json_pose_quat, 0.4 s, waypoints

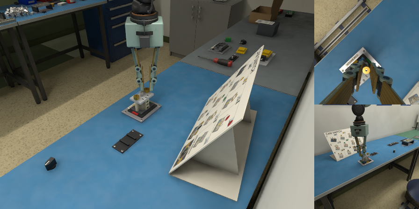R 730 457 102, 0 0 -100, 99 16 0, 20. Base. Camera 865 -277 553, -10 80 -59, 99 12 -1
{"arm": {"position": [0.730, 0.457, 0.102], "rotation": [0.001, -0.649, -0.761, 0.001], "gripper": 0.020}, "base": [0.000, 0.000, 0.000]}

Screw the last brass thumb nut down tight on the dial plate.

{"arm": {"position": [0.735, 0.456, 0.101], "rotation": [0.000, -0.863, -0.506, -0.002], "gripper": 0.015}}
